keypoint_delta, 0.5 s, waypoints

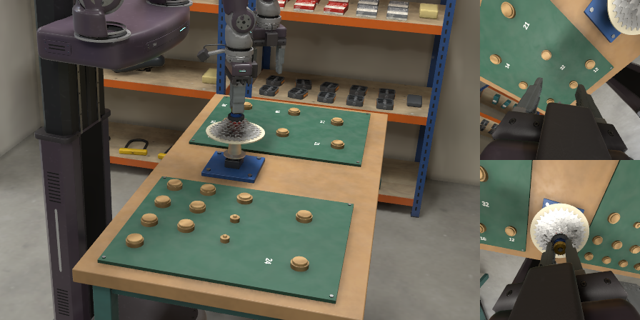R 18 625 1661, 0 100 -1, 21 -1 -98, 23. L 97 596 1886, 1 100 0, -96 1 -26, 67. Base. Camera 793, 2 42 91, 100 -4 0

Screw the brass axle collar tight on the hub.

R500500501535499479465500522 L499500500 B500500500
